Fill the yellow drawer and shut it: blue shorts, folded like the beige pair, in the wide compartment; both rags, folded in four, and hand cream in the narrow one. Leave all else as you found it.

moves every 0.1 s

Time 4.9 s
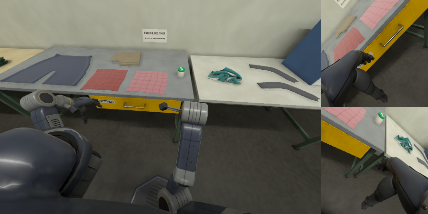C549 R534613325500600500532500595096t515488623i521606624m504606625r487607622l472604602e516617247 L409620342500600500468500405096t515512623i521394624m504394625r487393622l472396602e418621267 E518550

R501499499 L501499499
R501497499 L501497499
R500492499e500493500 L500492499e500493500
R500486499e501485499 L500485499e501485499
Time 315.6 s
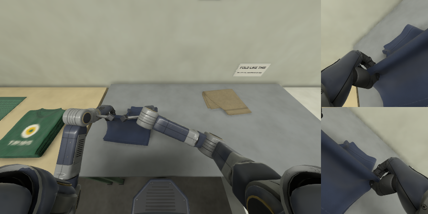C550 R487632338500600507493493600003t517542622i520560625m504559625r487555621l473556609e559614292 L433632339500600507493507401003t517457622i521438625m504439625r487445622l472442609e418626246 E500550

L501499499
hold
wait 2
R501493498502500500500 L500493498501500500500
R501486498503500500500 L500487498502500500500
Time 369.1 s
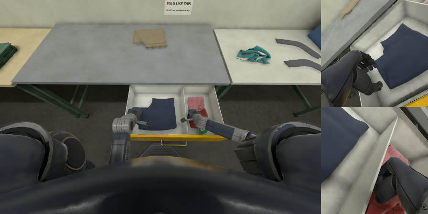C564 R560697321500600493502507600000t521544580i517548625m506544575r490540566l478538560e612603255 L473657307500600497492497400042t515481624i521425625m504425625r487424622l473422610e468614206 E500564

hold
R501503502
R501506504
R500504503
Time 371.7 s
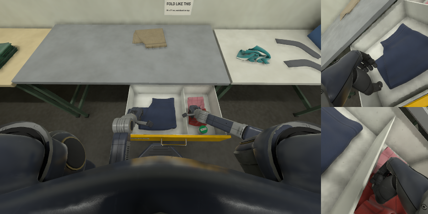C564 R563698329500600493501507600000t521544580i517549625m506544575r490540566l478538560e612602261 L473657307500600497492497400042t515481624i521425625m504425625r487424622l473422610e468614206 E500564

hold
Ri499504501
R501498499
R501493499i499503501
R500486499
R500479499i500497499
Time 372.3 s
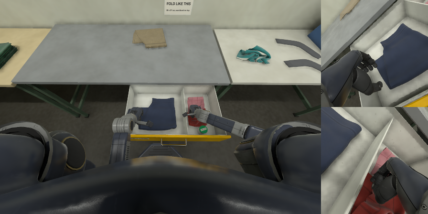C564 R563695329500600493502507600000t521544580i516552626m506544575r490540566l478538560e613601261 L473657307500600497492497400042t515481624i521425625m504425625r487424622l473422610e468614205 E500564

R502476497499500500500i501496499
R507477495e514480501
R511478492e514480496
R514479490i500499500e515479491
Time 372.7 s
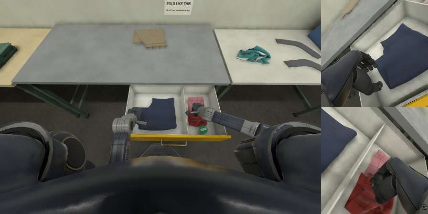C564 R566685327500600493502507600000t521544580i517549625m506544575r490540566l478538560e619593260 L473657307500600497492497400042t515481624i521425625m504425625r487424622l473422610e468614205 E500564

R516480489e514479489
R517481489e514478488
R516481489e512478489
R515481491e511477490
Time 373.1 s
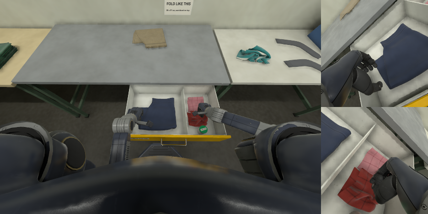C564 R574677323500600493502507600000t521544580i517548625m506544575r490540566l478538560e624584255 L473657307500600497492497400042t515481624i521425625m504425625r487424622l473422610e468614206 E500564

R516481492e510476491
R516482492e509476492
R517483492e509475490
R517483492e507475491
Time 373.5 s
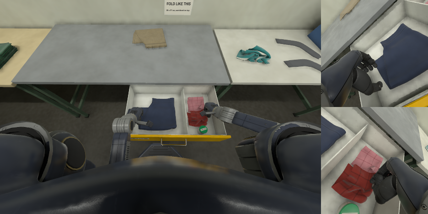C564 R581669319500600493502507600000t521544580i517548625m506544575r490540566l478538560e628573251 L472657307500600497492497400042t515481624i521425625m504425625r487424622l473422610e468614205 E500564

R517484492e506474493
R516485493
R513488495
R510491496
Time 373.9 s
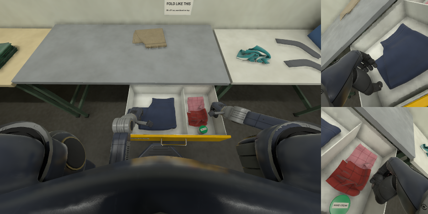C564 R588663317500600492502508600000t521544580i517548625m506544575r490540566l478538560e630563247 L472657307500600497492497400042t515481624i521425625m504425625r487424622l473422610e468614206 E500564

R506494497
hold
hold
hold
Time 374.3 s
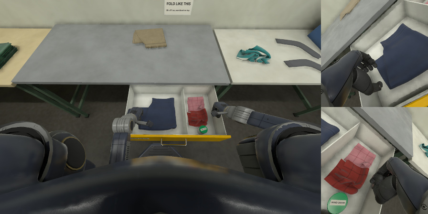C564 R590661316500600492502508600000t521544580i517548625m506544575r490540566l478538560e631561247 L472657307500600497492497400042t515481624i521425625m504425625r487424622l473422610e468614206 E500564

R499497500 L500497494502502499500i500501500m500501500r500501500l500501500
R500495500 L502494488504504499500t500498500i500503500m500503500r500503500l500503500
R500492500501499500500 L503492482507506498500t501494500m500501500
R500490500 L504491478509507498500t500497500i500503500m500503500r500504500
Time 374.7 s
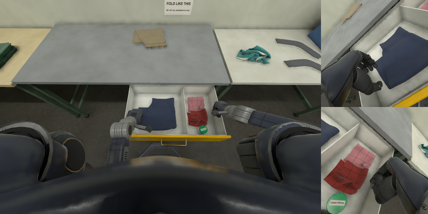C564 R590660316500600493501507600000t521544580i517548625m506544575r490540566l478538560e631559247 L474655302502600502487503401037t515479624i521427625m504427625r487426622l473425610e467609198 E500564

R501490500500499500500 L505493475510508498500t500496500i500503500m500502500l500502500
R501490500500498500500 L506495475510509498500t501490498i500507499m500504499r500504500l500504500
R501490501 L505497476510508498500t500501500i500501500m500501500
R501490501 L506498476510508498500t500494499i500504499m500503500r500504500l500504500
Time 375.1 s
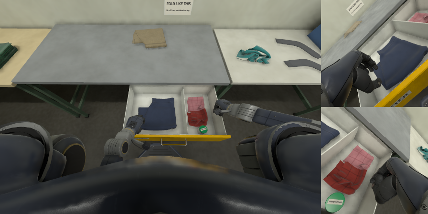C564 R591656317500600493499507600000t521544580i517548625m506544575r490540566l478538560e631553248 L476652293506598517475518405026t516472623i521432625m504430625r487430622l473428610e456594184 E500564

R502490501500499500500 L507500476510508498500t499502501i500501500
R502489501 L507501476510508497500t500498500m500501500r500504500l500504500
R502489501501499500500 L507503474510508496500t501490498i500506499m500502499
R502489502501499499500 L509505473510508495500t500498501i500503501m500504501r500504500l500505500
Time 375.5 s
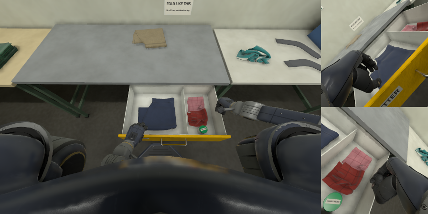C564 R592651318500600493498507600000t521544580i517548625m506544575r490540566l478538560e631548248 L480653283513594530465533413022t515470623i521435625m504432625r487435622l473432610e437582179 E500564

R502491501500499499500 L508506478508507496500t500500501i500502500e461489506
R501493501500499500500 L506507483506504497500t499502502i500501501m500504501e464498512
R501495501 L504508486504503498500t500498499i500502499m500501499e468501513
R502494501500499500500 L505508486504504498500t500499500i500501500m500503499r500503500l500502500e472503514
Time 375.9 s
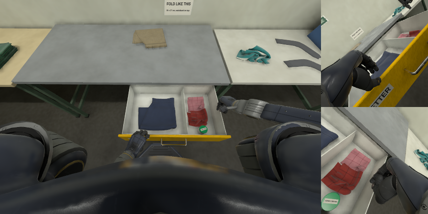C564 R593648318501600494496506600000t521544580i517548625m506544575r490540566l478538560e630543249 L483656275520590538460543419017t515469624i521438625m504436626r487437622l473436610e421580183 E500564

R502493501 L507510484506505497500t500497499i500501499e471508519
R502492501500499500500 L508515482508506496500t501489497i500505499m500504499r500504500l500504500e471514524
R502492501500499500500 L508518487508506496500t500497501i500503501m500504501e480519523
R502492500500499500500 L508520493507505496500m500504500r500503500l500503500
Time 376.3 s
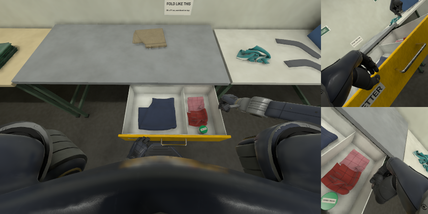C564 R594645319501600494495506600000t521544580i517548625m506544575r490540566l478538560e629538251 L487660269527585545456552427007t516462622i521441624m504439625r487441622l473439610e410585193 E500564

R502494499500499500500 L508523498506503496500t499501502i500502501m500504501
R502495499500499500500 L507525501505501497500t500496499i500503499m500502499r500505500l500505500
R501496499500499500500 L505526503504500498500t500498500i500503500m500501500r500503500l500502500
R501497499 L503526504503500498500t500495500i500505500m500505500r500505499l500505500
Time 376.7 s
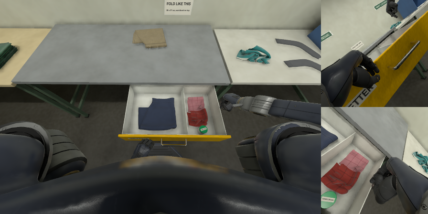C564 R596643319501600494493506600000t521544580i517548625m506544575r490540566l478538560e628534251 L490670269533579551457561433003t515462624i521444625m504444625r487445622l473443610e411596199 E500564

R500498500 L502523505502500498500m500504500
R500498500500499500500 L502517505t500496500i500505500m500505500r500503500
L501509503501500500500t500494498i500504499m500501499
Lt501484494i499509496m500504498
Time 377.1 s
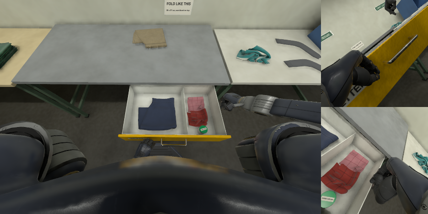C564 R596642319501600494492506599000t521544580i517548625m506544575r490540566l478538560e628533251 L492679271535577554458564435000t515458625i521448626m504448625r487449622l473447610e413602204 E500564

L499501499t502478491i499513495m500505498
Lt502488496i499508497m500503499
Lt501498500i500504499m500500501
L499500501500499500500t501499500i499503499
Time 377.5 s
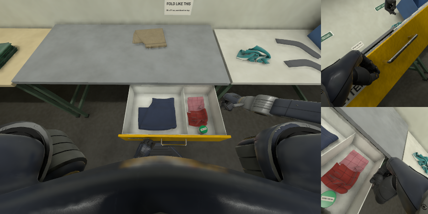C564 R596642319501600494492506599000t521544580i517548625m506544575r490540566l478538560e628533251 L491679271535577554458564436000t514455624i521448626m504449625r487449622l473447610e413602204 E500564

L500500502500497500500t501498499i500503499m501500500
L500500505501495499500
L500500507501494499500
L500500509501494499500i500504499m500501500
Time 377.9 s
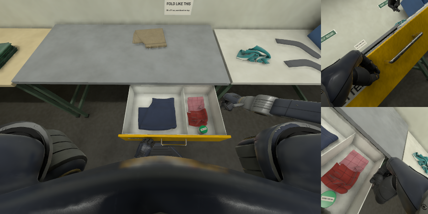C564 R596642319501600494492506599000t521544580i517548625m506544575r490540566l478538560e628533251 L491680273532576556463565433000t515457624i522448626m505449625r487449622l473447610e417603202 E500564

L500500511501494500500t500496499
L500500514501494500500
L500500517501494499500t500497499i499503499
L499500520501494499500
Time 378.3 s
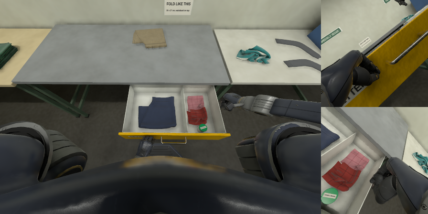C564 R596642319501600494492506600000t521544580i517548625m506544575r490540566l478538560e628533252 L492679278527575560469566431000t514457624i522448626m504450625r488453620l473447610e422605201 E500564

L499500521501494500500
L499500522501493500500
L499500524501493499500e512510506
L499500525501494499500
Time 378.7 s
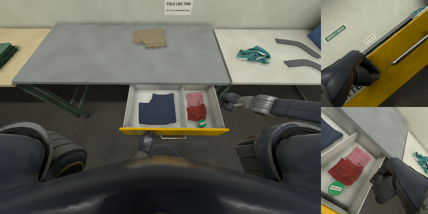C564 R596642319501600494492506600000t521544580i517548625m506544575r490540566l478538560e628533252 L492680286522574563475567430000t514458624i521448626m504451625r488452621l473447610e427609202 E500564

L499500526501494500500
L499500527501494500500
L499500527501494499500
L500500526501493499500
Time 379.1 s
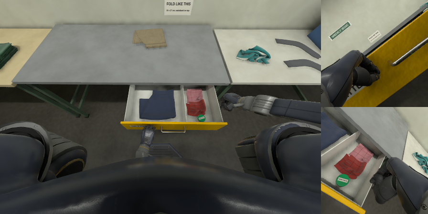C564 R596642319501600494492506600000t521544580i517548625m506544575r490540566l478538560e628533252 L492680297516573566483568429000t514458624i521448626m504451625r488451621l473447610e433613204 E500564

L500500525501493500500
L499500525501495500500r500499500
L499499524501496499500
L499499524501497499500
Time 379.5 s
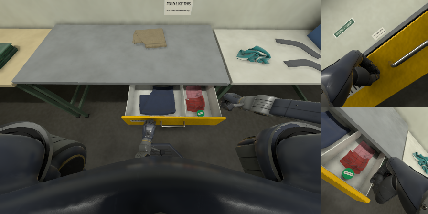C564 R596642319501600494492506600000t521544580i517548625m506544575r490540566l478538560e628533252 L492680306511572568488569429000t515458624i521448626m505452624r487450622l473447610e439617208 E500564

L498500524500498500500
L498500524
L499499523500499500500
L499499523
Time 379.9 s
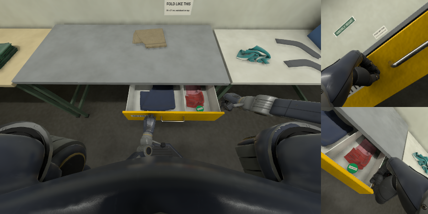C564 R596642319501600494492506599000t521544580i517548625m506544575r490540566l478538560e628533252 L492680317509572569490569429000t515458624i521448626m505452624r487449622l473447610e442620212 E500564

L499500524501499500500
L499500524
L499499523500499500500
L499499523
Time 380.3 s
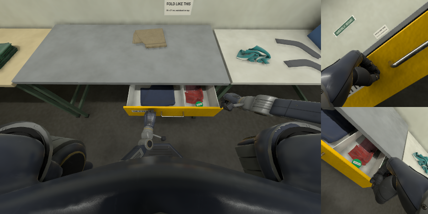C564 R596642319501600494492506599000t521544580i517548625m506544575r490540566l478538560e628533251 L493680325509571569491570429000t515458624i521448626m504452624r487449622l473447610e445623218 E500564

L499500523500499499500
L499500523500498499500m499497501
L499500523
L498500524500499500500
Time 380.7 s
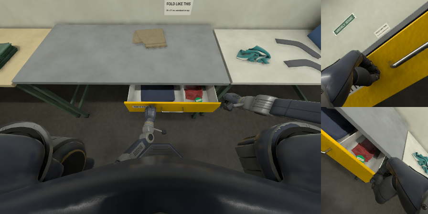C564 R596642319501600494492506599000t521544580i517548625m506544575r490540566l478538560e628533251 L493680335508572569493570429000t515458624i521448626m504452624r487449622l473447610e447626225 E500564

L498499524
L498499523500499500500m500497501
L499499523
L499499523501499500500
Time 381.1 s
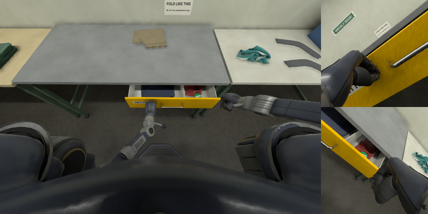C564 R596642319501600494492506599000t521544580i517548625m506544575r490540566l478538560e628533251 L493680344507572570493570429000t515458624i521448626m504452624r487449622l473447610e448628233 E500564

L499499523
L499499523500499500500
L499499523500499500500
L500499523
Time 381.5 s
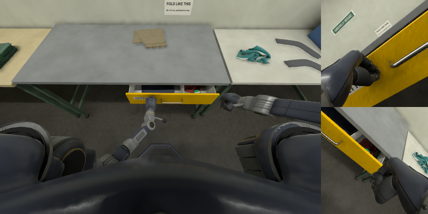C564 R596642319501600494492506599000t521544580i517548625m506544575r490540566l478538560e628533251 L493680354505571570494570429000t515458624i521448626m504452624r487449622l473447610e448629242 E500564

L500499523500499499500
L499499521
L499499519500499500500
L499499515m500498501
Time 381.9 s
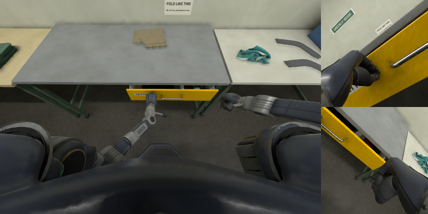C564 R596642319501600494492506599000t521544580i517548625m506544575r490540566l478538560e628533251 L493680362505571570495570429000t515458624i521448626m504452624r487449622l473447610e448629250 E500564

L499499512
L499499507i500503499
hold
hold
Li499503499
hold
hold
hold
hold
hold
hold
hold
hold
hold
Li500503499
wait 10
